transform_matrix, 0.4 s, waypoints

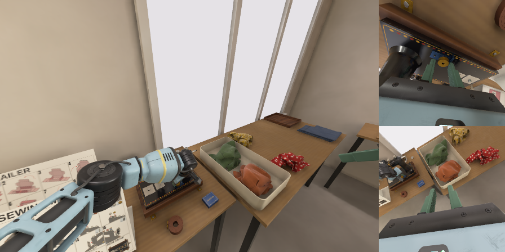R 376 -409 1249, 66 17 -73, 24 -97 -1, 30. L 588 74 890, 25 27 -93, -73 69 0, 32. Base. Camera 118 2 1463, 89 2 -45, 2 -100 0
right matrix: 0.712 0.243 0.659 0.376 0.171 -0.970 0.172 -0.409 0.681 -0.010 -0.732 1.249; gripper: 0.030
left matrix: -0.637 -0.728 0.253 0.588 -0.676 0.685 0.270 0.074 -0.370 0.001 -0.929 0.890; gripper: 0.032
base: 0.000 0.000 0.000

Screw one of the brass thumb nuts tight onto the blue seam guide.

right matrix: 0.712 0.243 0.659 0.376 0.171 -0.970 0.173 -0.409 0.681 -0.010 -0.732 1.249
left matrix: -0.204 -0.975 0.086 0.586 -0.905 0.221 0.364 0.075 -0.374 -0.004 -0.928 0.890; gripper: 0.020
